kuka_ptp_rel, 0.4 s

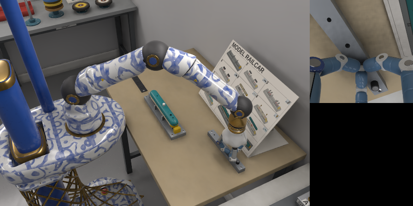R joints 29 55 -13 70 13 56 15, 527 -348 21, 0 0 -100, 50 -87 0, 7, tips 0 -11 132, 10 6 132, -10 6 132. Torso joints 581. Base. Camera -10 -893 950, 29 68 -67, 91 -42 -3

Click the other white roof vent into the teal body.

PTP_REL {A1 -0.04, A2 -0.44, A3 -0.07, A4 -0.05, A5 -0.08, A6 0.48, A7 0.05}
GRIP(0.0)
SET_thumb({thumb_x 0.0, thumb_y -1.1, thumb_z 0.6})
SET_index({index_x 1.4, index_y 0.6, index_z 1.0})
SET_middle({middle_x -1.3, middle_y 0.6, middle_z 1.7})
